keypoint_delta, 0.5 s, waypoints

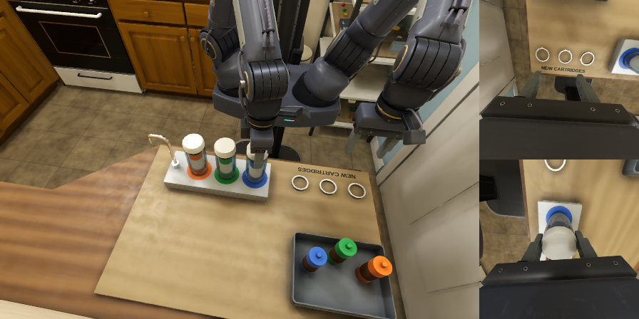R 51 499 377, 0 100 0, 1 0 -100, 57. L 298 444 347, 0 100 0, -99 0 16, 64. Base. Camera 660, 1 81 58, 100 -1 0

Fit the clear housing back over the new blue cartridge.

R500500499559501456441501545 L500500500
